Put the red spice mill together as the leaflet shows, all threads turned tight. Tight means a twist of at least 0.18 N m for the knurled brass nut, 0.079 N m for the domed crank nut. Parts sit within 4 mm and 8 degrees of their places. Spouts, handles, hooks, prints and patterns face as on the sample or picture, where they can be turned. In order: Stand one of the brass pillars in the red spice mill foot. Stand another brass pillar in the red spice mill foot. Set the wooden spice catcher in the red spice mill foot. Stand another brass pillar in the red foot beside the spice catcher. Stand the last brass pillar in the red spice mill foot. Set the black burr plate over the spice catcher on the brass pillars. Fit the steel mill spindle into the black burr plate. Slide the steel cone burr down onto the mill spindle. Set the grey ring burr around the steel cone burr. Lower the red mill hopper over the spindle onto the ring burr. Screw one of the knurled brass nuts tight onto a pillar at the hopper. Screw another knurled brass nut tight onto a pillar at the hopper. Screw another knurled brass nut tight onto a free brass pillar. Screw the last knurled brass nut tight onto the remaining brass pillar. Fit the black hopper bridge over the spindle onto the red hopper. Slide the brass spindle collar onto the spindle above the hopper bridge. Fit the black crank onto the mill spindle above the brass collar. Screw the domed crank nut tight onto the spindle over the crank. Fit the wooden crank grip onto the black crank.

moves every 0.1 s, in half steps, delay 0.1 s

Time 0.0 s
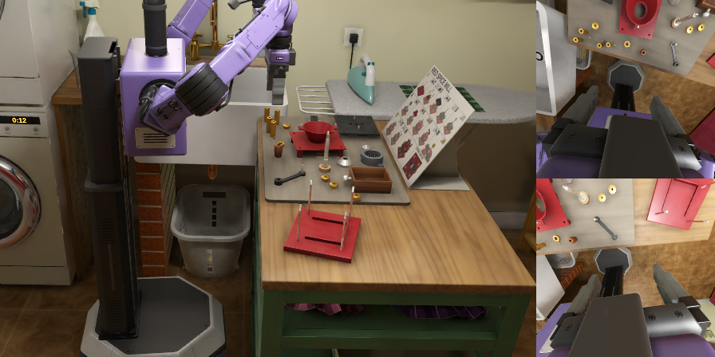C529 R511639616500600500512500401094e471610547 L501630686500600500512500401094e461593758

hold
R500496500 L500496500
R500484500e500484500 L500484500e500484500
R500468500e500468500 L500468500e500468500
R500452500e500454500 L500452500e500454500
R497442501e498446503 L499442502e498448496
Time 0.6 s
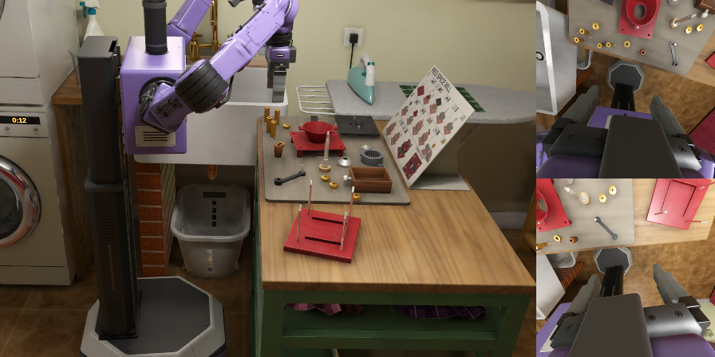C529 R512636616500600500512500401094e471608548 L502628686500600500512500401094e461591757

R497442501e499446502 L500442500e497448498
R500446500e499448502 L500446500e498448499
R500450500e500450500 L500452500e500450500
R502450501e500450500 L500450500e500450500
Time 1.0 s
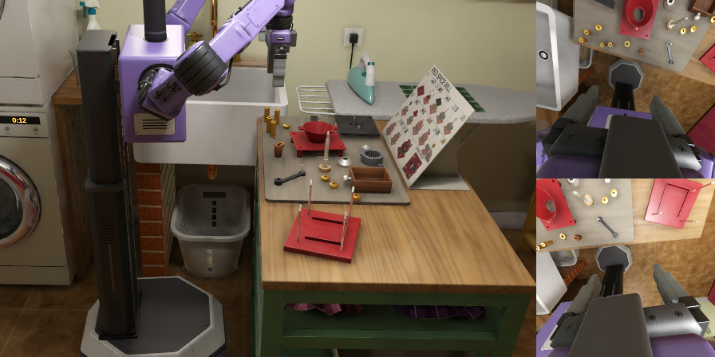C529 R511626616500600500512500401094e471598548 L501617686500600500512500401094e460581757

R500450500e500450500 L500450500e500452500
R500452500e500452500 L500452500e500452500
R500454500e500454500 L500454500e502454501
R500456500e501456498 L500458500e501454503
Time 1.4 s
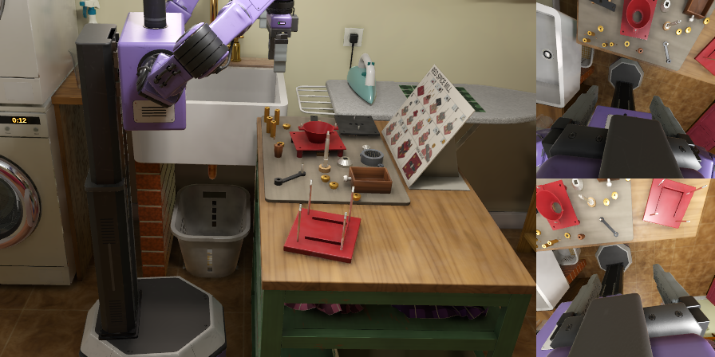C529 R511617616500600500512500401094e471589548 L502608686500600500512500401094e460572757

R500464500e502460497 L500464500e504456505
R500480500e502472497 L499478502e502470504
hold
hold
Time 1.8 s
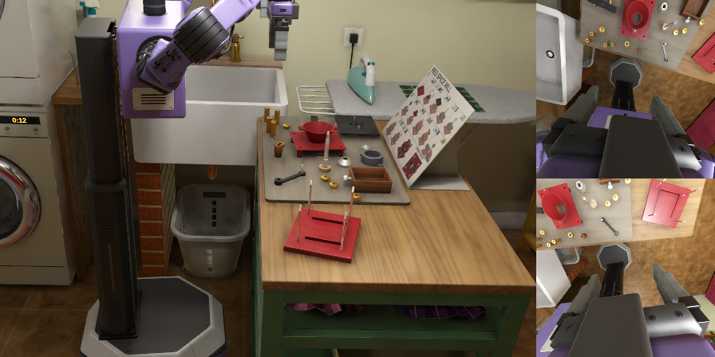C529 R511610616500600500512500401094e471581547 L501601686500600500512500401094e461564757

R500498500
hold
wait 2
L501500498
L506500499501500496500
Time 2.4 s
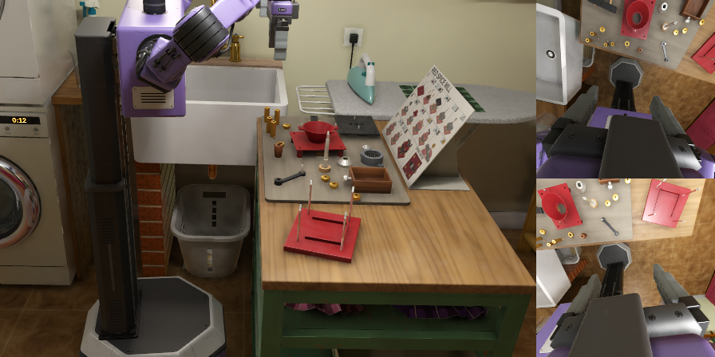C529 R511610616500600500512500401094e471581547 L501601686500600500512500401094e461564758

L516502498501498491500
L526504498500496486500
L537506496499494480500
L546504492499494473500e495494497
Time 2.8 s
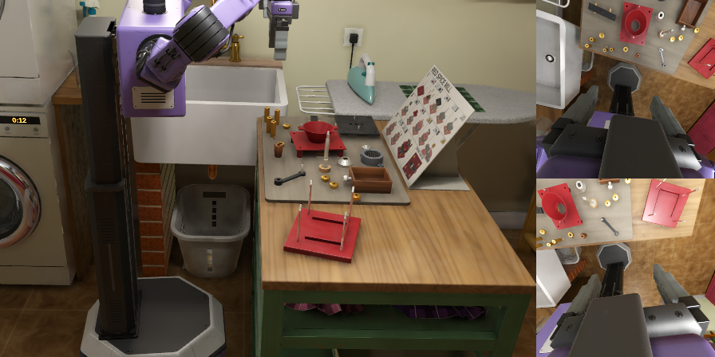C529 R511610616500600500512500401094e471581547 L505602686506600500514499401094e461564757

L557502490498494467500e492492494
L564498487497494462500e492492494
L572494483494494455500e493494496
L578488478492494451500e493492496
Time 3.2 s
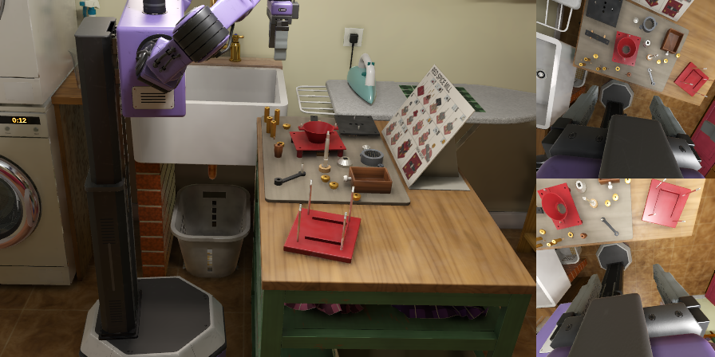C529 R511610616500600500512500401094e471581547 L515602684527596500517495402094e460563756

L581480473490498447500e493492496
L581472465486502445500e492492494
L578464456482506444500e491492496
L570456446479512442500e491494496
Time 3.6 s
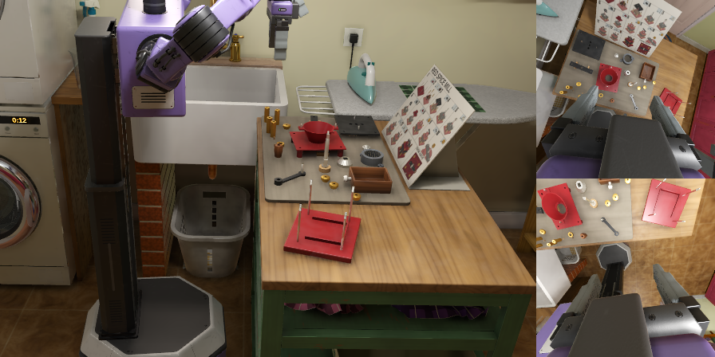C529 R511610616500600500512500401094e471581547 L530598679557582494515482403094e459561755

L561452438476520443500e492494497
L550450430476528446500e493496500
L535452422476536450500e493496500
L520456417478544454500e494498501
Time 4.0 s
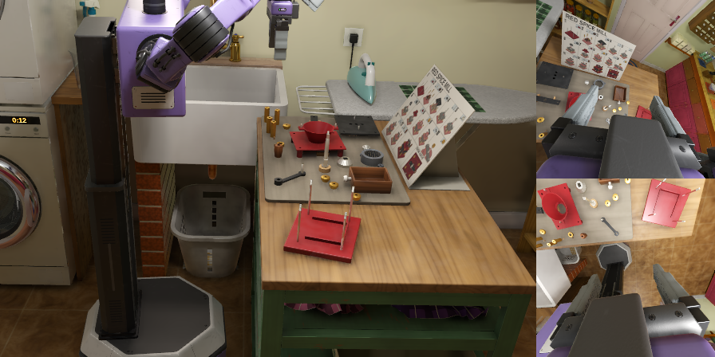C529 R511610616500600500512500401094e471581547 L541590667579556475493467406094e458560754

L499462412479552459500e493498503
L475472411482558466500e495498504
L455478412483564472500e496500507
L438478420482566476500e496502509
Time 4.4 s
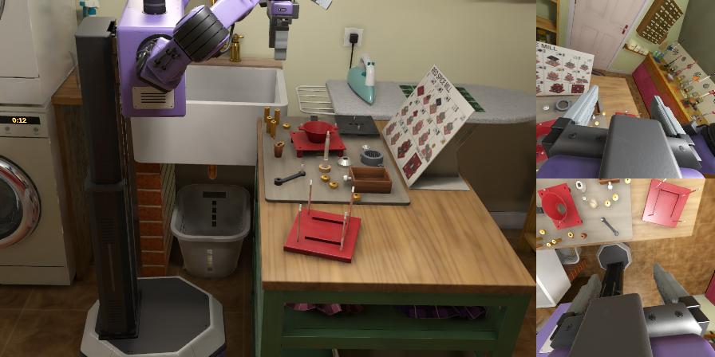C529 R511610616500600500512500401094e471581547 L541584651576532444456462419094e457559754

L424470430480568484500e497504512
L411460443480570494500
L396456457482570505500e492506516
L390464474491568513500e492506516
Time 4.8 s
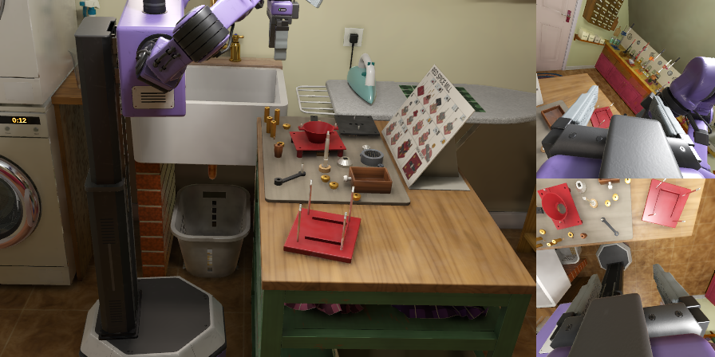C529 R511610616500600500512500401094e471581547 L527578638547517414424459450094e456560756

L386484493504564519500e492506516
L390508513518560524500e492504516
L401530532531554526500e491504513
L415548551544544527500e492504512
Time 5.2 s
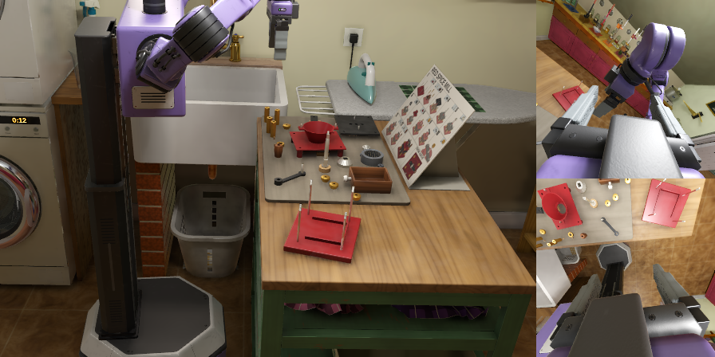C529 R511610616500600500512500401094e471581547 L506576637508524403416450480094e453560759

L432560570555534525500e491504511
L449568584562524522500e491502511
L466570598567514519500e492502509
L484566607570504514500e493502510
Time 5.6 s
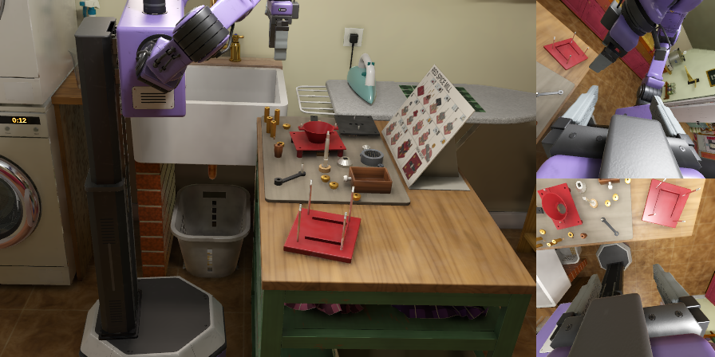C529 R511610616500600500512500401094e471581547 L494587650484554417420443479094e451561761

L498562614571496509500e494502508
L510552618569488505500e493502507
L518544616567482501500e494502506
L525532613563480496500e494500506
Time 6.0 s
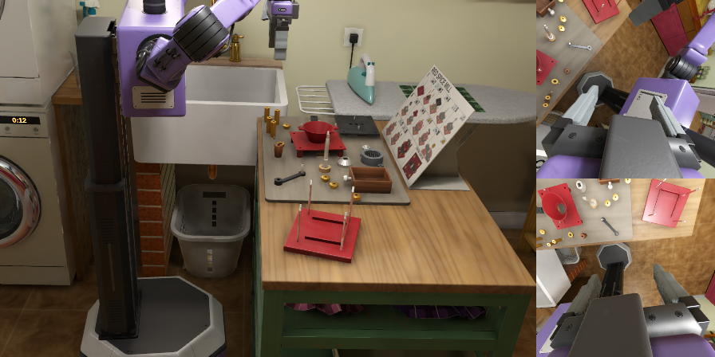C529 R511610616500600500512500401094e471581547 L494598671482583447425454453094e450562763

L528522608557478495500e495500504
L530514602552476491500e495500504
L529508594546476490500e495502504
L526502583540480491500e496500502
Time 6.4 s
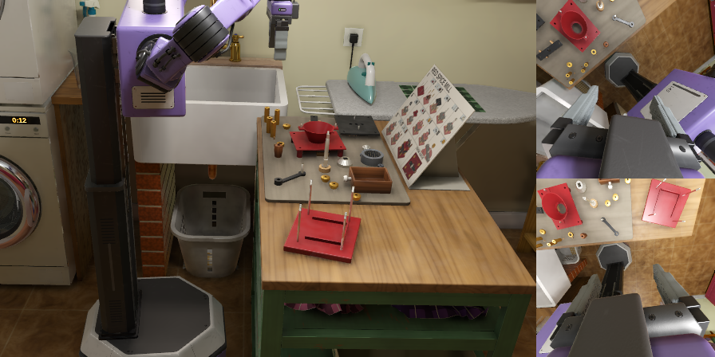C529 R511610616500600500512500401094e471581547 L499602690491597476432477431094e449562765

L524498569533482491500e497500501
L521496555527484492500e497500501
L515494542520488492500e497500501
L510494528513492495500e497500501
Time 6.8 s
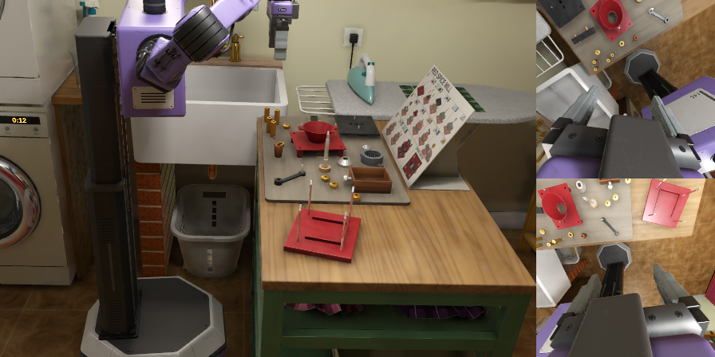C529 R511610616500600500512500401094e471581547 L503602702498600495440495420094e448562765

L504496515
L501500506503498499500
hold
hold
hold
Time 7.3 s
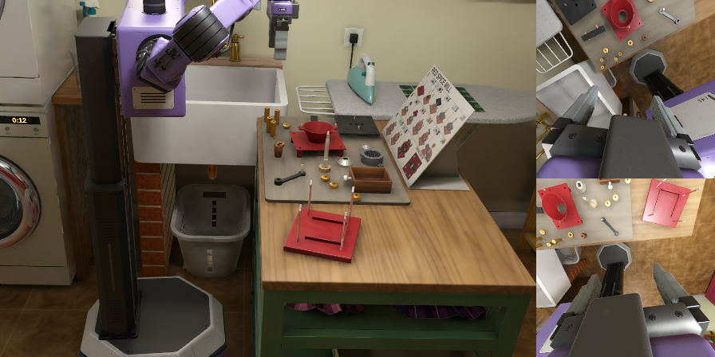C529 R511610616500600500512500401094e471581547 L504601705500600500442500419094e448562765

R500508486500502500500 L502522508500500500460
R502520468500504500500 L505550521500500500460
R505538438500508500500 L512590537500498500460
R509552415500510500500 L515616546500498500478e514556555
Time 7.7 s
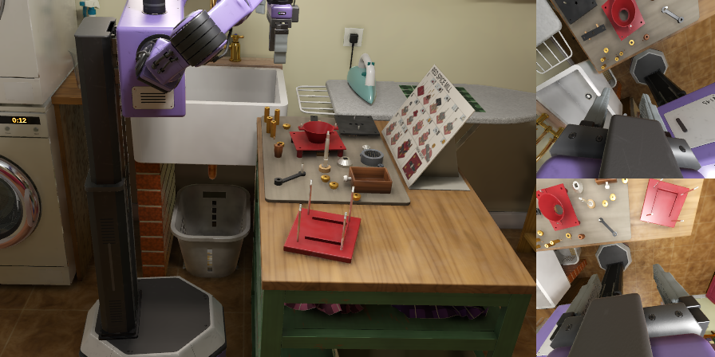C529 R511612612500600500511500401094e470583546 L505607707500600500442500419039e448564767

R510562399500514500500 L515634553500498500500e515568561
R509564393500514500500 L514636555e511572558
R509566390498514499500 L511638556501498498500e506572552
R508566392497514501500 L508638556e502570547
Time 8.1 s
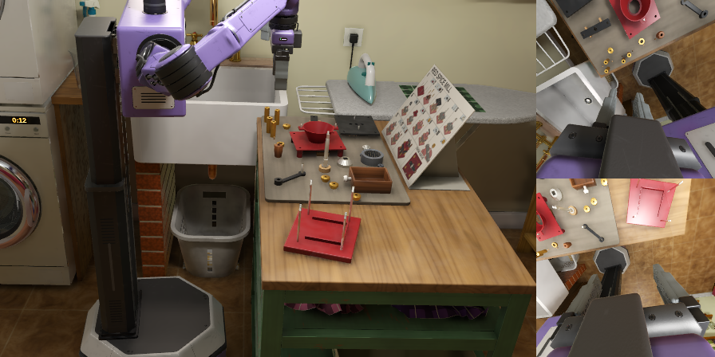C529 R513623594500600501502501400094e463598536 L508631717500600500443500418032e450575778

R508564395497514501500 L505638557500498500500e499572545
R510560399497514501500 L504636558500498500500e498574539
R507550418498510499500 L504636558e494570534
R506536441497508501500 L503638557501498498500e492568530
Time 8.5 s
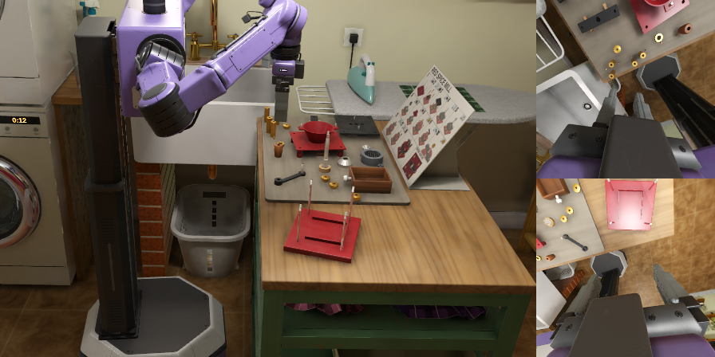C529 R515635575500600501494501400094e455616531 L509657728500600500444500417032e451589786

R502518468 L501638556501496498500e493566524
Re493500500 L499634555e494560520
R501500498500500500500 L500616543e498546513
L500590529e507532504
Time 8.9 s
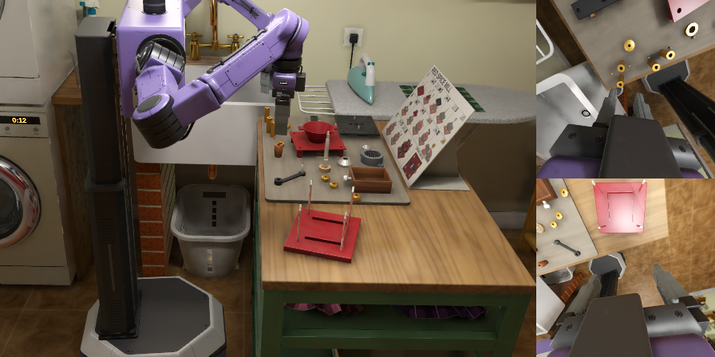C529 R515638569500600500491500400094e452622530 L509682738500600500445500416032e449601791

R500500500 L499554512
L501526503
hold
hold
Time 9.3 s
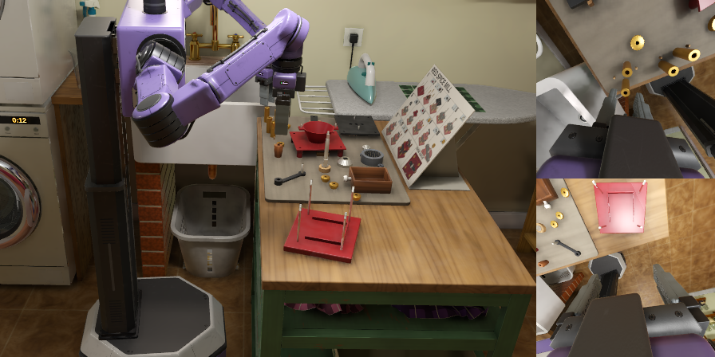C529 R515638569500600500492500400094e451621530 L509692740500600500446500416032e450605791

L500500500
hold
hold
hold
L500508500
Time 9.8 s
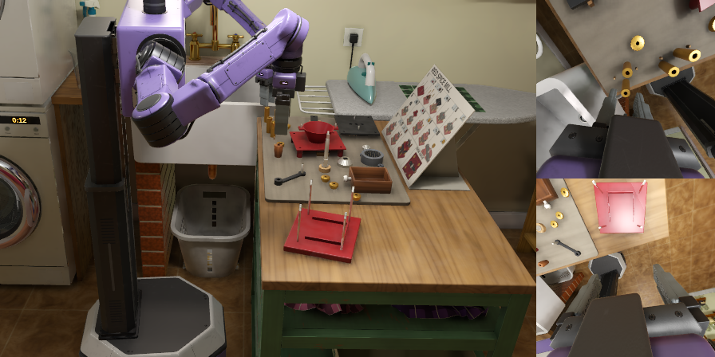C529 R515638569500600500491500400094e451621530 L509692740500600500446500416032e451605791

L499518502
L499532502
L500540500
L500538500
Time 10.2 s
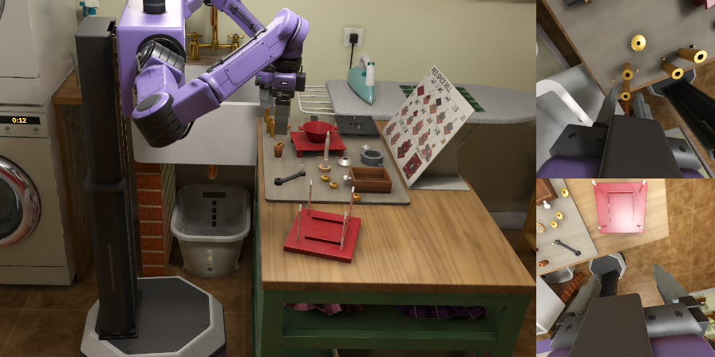C529 R515638569500600500491500400094e451621530 L509696740500600500446500416032e452606791

L498530499
L498516499
hold
hold
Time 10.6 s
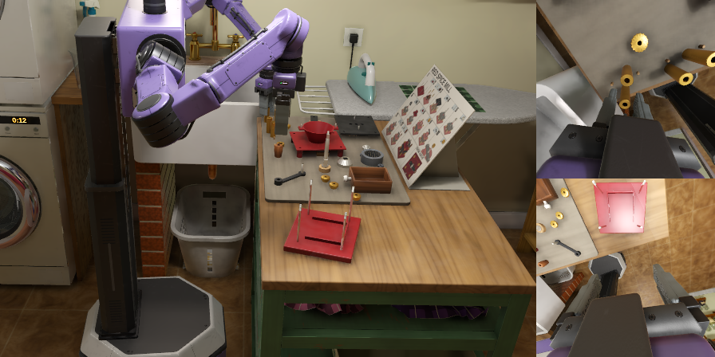C529 R515638569500600500491500400094e451621530 L509701740500600500446500416032e454607790

hold
L500500500499500502468
hold
hold
hold
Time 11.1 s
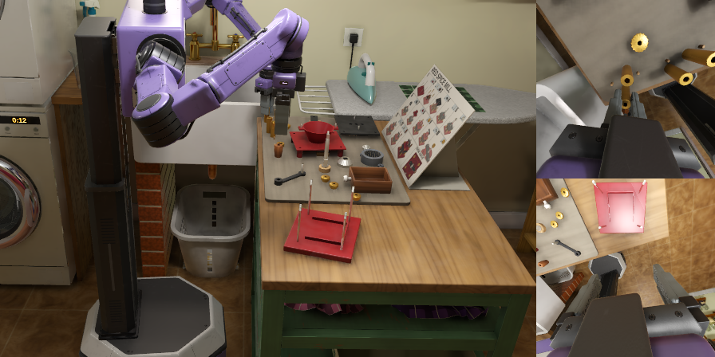C529 R515638569500600500491500400094e451621530 L509701740500600500446500416017e454607790

L500492500
L500478500
L501454498e480494508
L502430497
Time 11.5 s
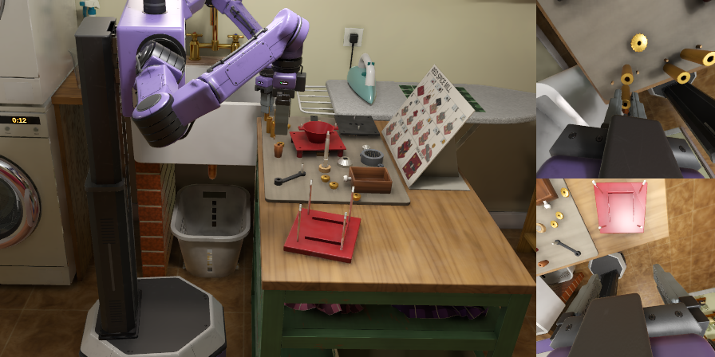C529 R515638570500600500491500400094e451621530 L509699740500600500446500416017e454607790

L509418480500506500500
L523422451500514500500
L537434419502524501500
L550444394502530501500e589454439
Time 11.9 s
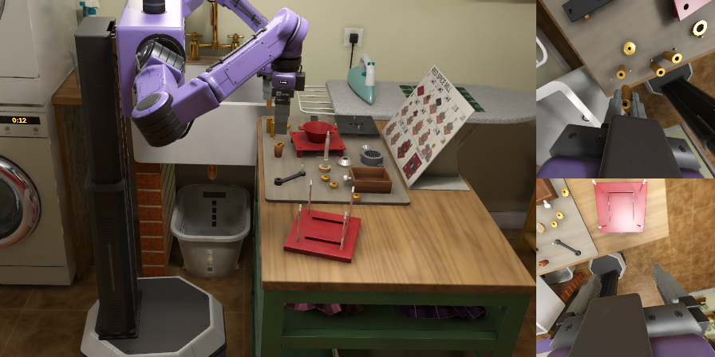C529 R515638570500600500491500400094e451621530 L511685735500600500441500419017e453602790

L553448379500536500500
L549450374498538499500
L542450374498538499500
L538450376498536499500e570476414
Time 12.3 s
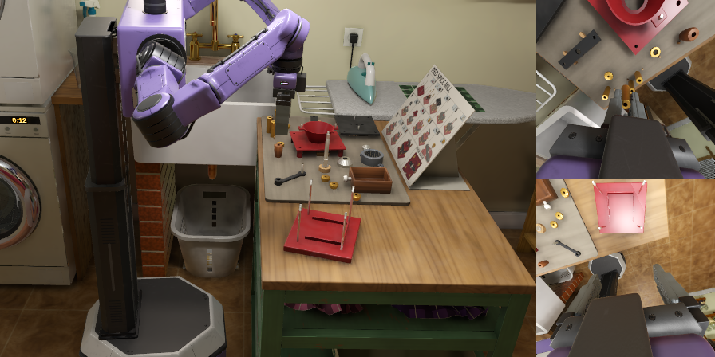C529 R515638569500600500491500400094e451621530 L521675713499600501425500434017e470594777

L530456390498532499500e556486424
L524468417498524499500e540494445
L515480450498516499500
L507490478
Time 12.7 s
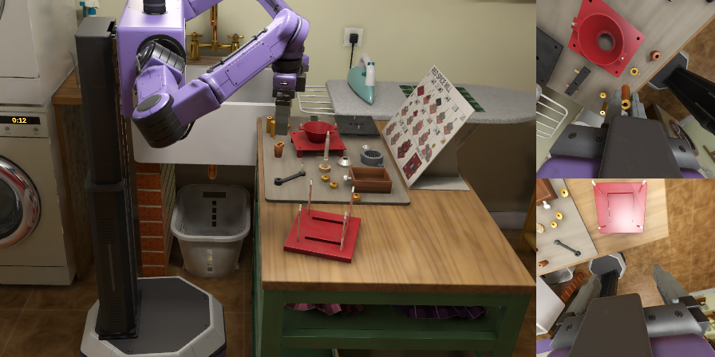C529 R515638569500600500491500400094e451621530 L526668694500600501414500449017e481590762

hold
hold
hold
hold
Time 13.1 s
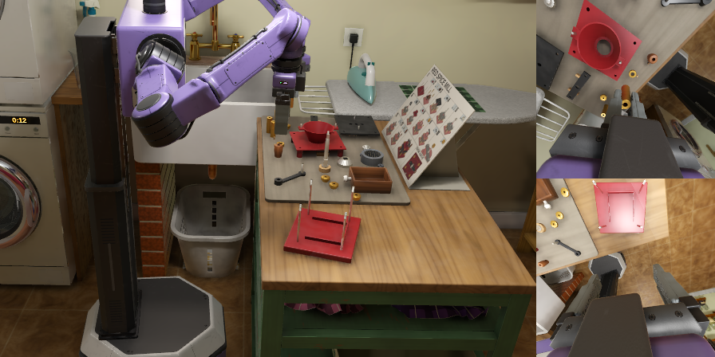C529 R515638570500600500492500400094e451621530 L526667693500600500413500451017e482590760

B500500498
B500500493
B499500486
B498500478
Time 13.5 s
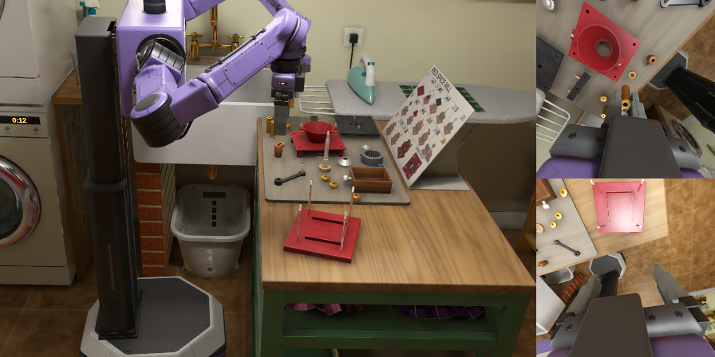C529 R514638568500600500490500400094e450621530 L527667691500600500412500452017e483590760

R498500496 B498500470
L498498496 B498500463
B498500457
B497500451
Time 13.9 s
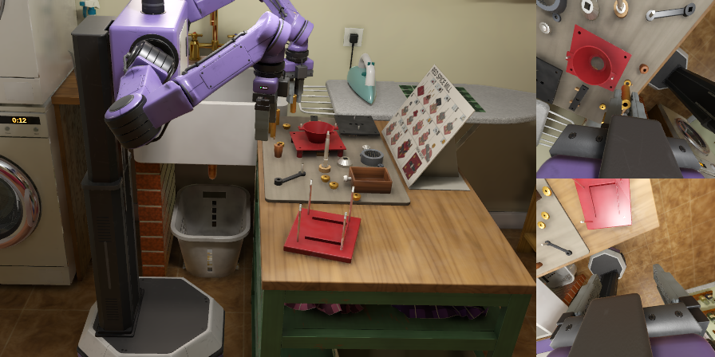C529 R504638559500600500481500402094e438621528 L528667680500600500408500461017e490590754

B496500444
R497500501 B496500439
L498498499 B496500434
B496500430
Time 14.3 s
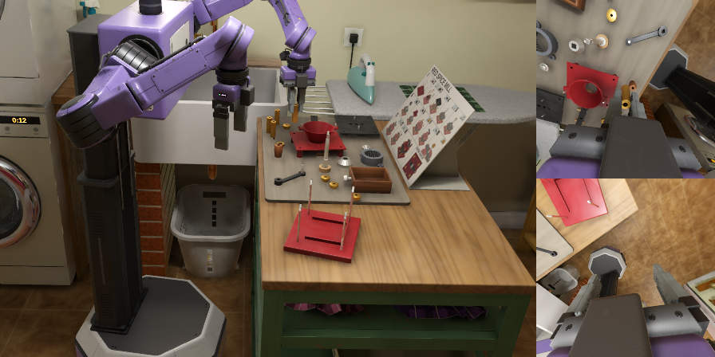C529 R484638545500600500464500407094e415621525 L528667661500600500403500477017e502590740

R498500499 B495500425
B495500422
B495500419
L497498501 B495500418
